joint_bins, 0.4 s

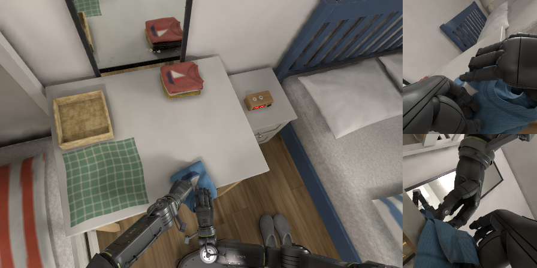R joints 11 -4 -66 70 -99 -80 95, 461 54 820, 88 -30 -37, 40 7 91, 49, tips 13 15 104, 18 87 105, 3 65 105, -11 66 102, -23 69 93. L joints 82 48 -120 105 35 -11 44, 487 102 820, 11 -17 -98, -56 80 -20, 11, tips 13 -28 104, 20 -51 106, 5 -51 105, -8 -34 55, -18 -33 50. Torso joints 724. Base. Camera 365 231 1748, 32 -27 -91, -36 -92 15

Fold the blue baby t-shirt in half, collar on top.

127 130 128 135 128 129 123 131 128 131 128 128 128 128 128 123 128 128 123 128 128 123 128 128 128 128 128 128 128 128 49 128 128 128 128 128 128 128 128 128 128 128 128 128 128 128 128 128 128 128
